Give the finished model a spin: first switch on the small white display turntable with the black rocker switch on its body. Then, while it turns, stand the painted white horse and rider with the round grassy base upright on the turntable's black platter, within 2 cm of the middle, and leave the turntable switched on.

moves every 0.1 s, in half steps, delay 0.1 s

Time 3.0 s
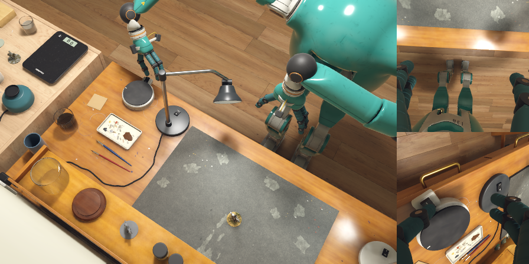C562 R463786463530581450561443445075t500453645i512546647m488546647e505708526 L568737390500600499416500554126t500575645i512426647m488426647e634696360

R498516499e496518503
Re497510501
R500502500
Rt500499500
hold
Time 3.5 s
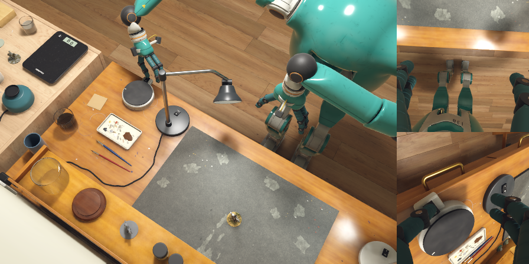C562 R463789462530581450562443445074t500454645i512546647m488546647e505712527 L568737390500600499416500554126t500575645i512426647m488426647e634696360

hold
hold
Rt500497501
hold
hold
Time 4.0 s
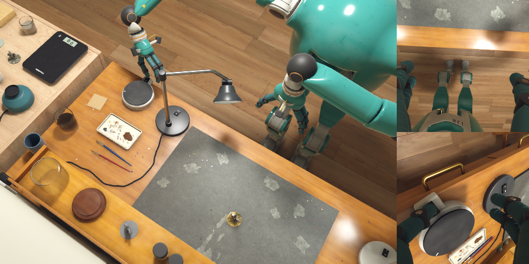C562 R463789462530581450562443445074t500454646i512546647m488546647e505712527 L568737390500600499416500554126t500575645i512426647m488426647e634696360

Rt500497500
hold
Rt500496500
hold
Rt500496500
